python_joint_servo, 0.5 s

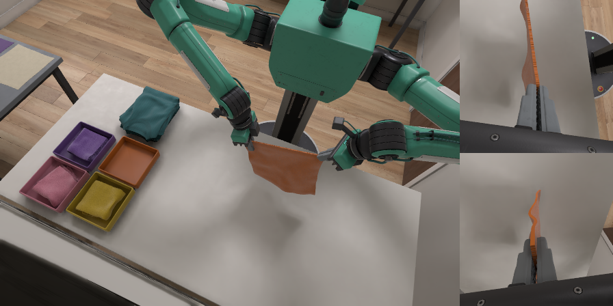R joints 130 36 -128 118 -54 49 -34, 483 -90 256, -3 34 -94, -100 -8 0, 3. L joints 105 49 -85 112 123 -81 -41, 488 128 357, -12 -44 -89, -96 27 0, 2. Torso joints 611. Base. Camera 973 9 1049, -47 -17 -86, -40 92 4
right.servo_j([2.262, 0.620, -2.228, 2.067, -0.941, 0.853, -0.598])
right.gripper.move(0.003)
left.servo_j([1.836, 0.851, -1.482, 1.948, 2.147, -1.408, -0.712])
left.gripper.move(0.002)
torso.move(0.611)
base.move(0.000, 0.000, 0.000)

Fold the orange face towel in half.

right.servo_j([2.340, 0.572, -2.213, 2.098, -1.017, 1.029, -0.398])
right.gripper.move(0.004)
left.servo_j([1.788, 0.962, -1.522, 2.105, 2.066, -1.186, -0.523])
left.gripper.move(0.004)
